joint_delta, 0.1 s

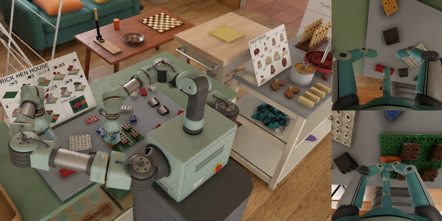R joints 94 6 -98 100 -118 94 6, 424 64 883, 2 5 -100, -50 -86 -5, 0, tips 0 -7 145, 5 2 142, -6 3 142. L joints 101 45 -100 82 -117 109 -42, 558 315 952, -1 0 -100, 73 -69 0, 46, tips 0 32 132, 27 -16 133, -27 -15 132. Torso joints 316. Base. Camera -456 632 1965, 53 -54 -65, -68 -73 6

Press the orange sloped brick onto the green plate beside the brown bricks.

R493501496497499496499500t500510495i491494496m513493493 L500498499496501501498500t500500501i500500500m500499501 B500500500
